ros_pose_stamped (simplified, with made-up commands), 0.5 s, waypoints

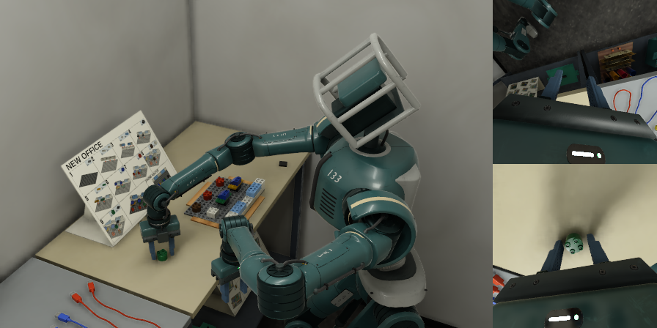R 590 -91 19, 0 -1 -100, -94 -34 1, 46. L 366 161 107, 0 0 -100, 81 58 0, 46. Base. Camera 350 1147 1103, -1 -85 -52, -100 1 1
right_pose: {position: {x: 0.5896, y: -0.0909, z: 0.0188}, orientation: {x: 0.817, y: -0.576, z: 0.001, w: 0.004}}
right_gripper: {position: 0.0456}
left_pose: {position: {x: 0.3657, y: 0.1615, z: 0.1071}, orientation: {x: 0.457, y: 0.889, z: 0.001, w: 0.002}}
left_gripper: {position: 0.0461}
base: {forward: 0.0000, left: 0.0000, turn_left: 0.000}

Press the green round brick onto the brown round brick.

right_pose: {position: {x: 0.5906, y: -0.0908, z: 0.0190}, orientation: {x: 0.821, y: -0.570, z: 0.003, w: 0.003}}
right_gripper: {position: 0.0007}
left_pose: {position: {x: 0.3662, y: 0.1617, z: 0.1073}, orientation: {x: 0.457, y: 0.889, z: 0.001, w: 0.002}}
base: {forward: 0.0000, left: 0.0007, turn_left: -0.001}
